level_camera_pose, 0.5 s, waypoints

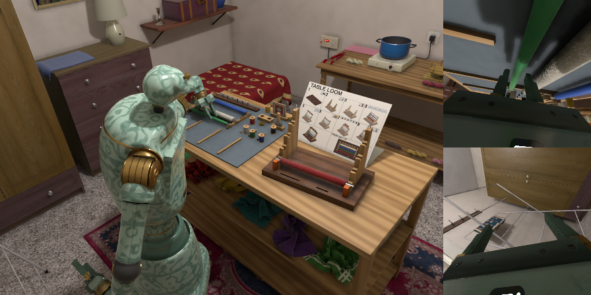R -635 1100 848, -74 -40 54, -8 85 53, 110. L -117 946 1727, 41 82 -40, 70 0 71, 32. Base. Camera 1767, -4 56 83, 100 7 0
R341775462426460554492585553110 L471737682541582460570500571032 B500500500

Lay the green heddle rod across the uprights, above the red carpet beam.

L471737682541582460570500572032
